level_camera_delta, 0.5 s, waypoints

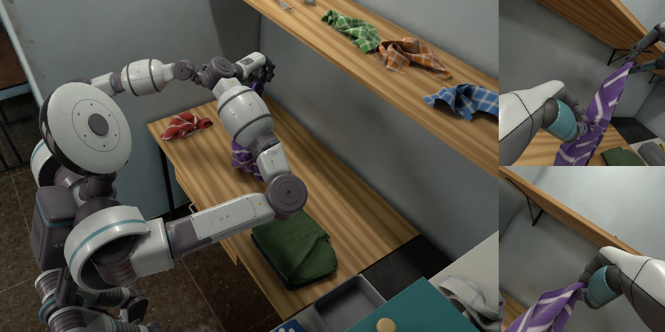R 70 834 1272, 43 82 37, 63 -57 54, 0, tips 20 51 152, 29 68 154, 6 67 154. L -32 1000 1350, 50 54 -67, -85 18 -49, 0, tips 21 -51 152, 30 -70 154, 5 -71 154. Base. Camera 2212, 2 71 70, 100 -2 0

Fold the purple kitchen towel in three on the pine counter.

R499498503501499499500t505527488i500482492m500492496 L501505494493498500540t500526501i500480500m500481500 B500500500
